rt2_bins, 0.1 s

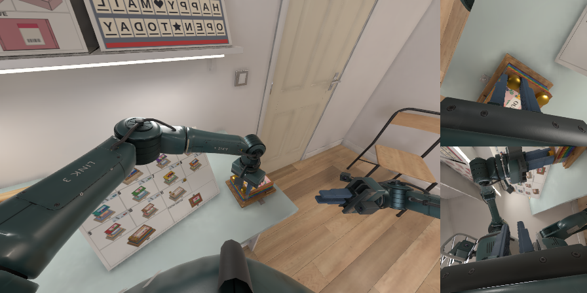R 359 -261 196, -11 99 2, 1 2 -100, 16. L 461 -66 68, -2 2 -100, 63 77 0, 24. Base. Head 4 39. Camera 115 6 557, 78 5 -63, 7 -100 0

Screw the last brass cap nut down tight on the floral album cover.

0 128 128 128 128 128 128 218 127 128 128 129 129 119 217 128 128 128 128 128
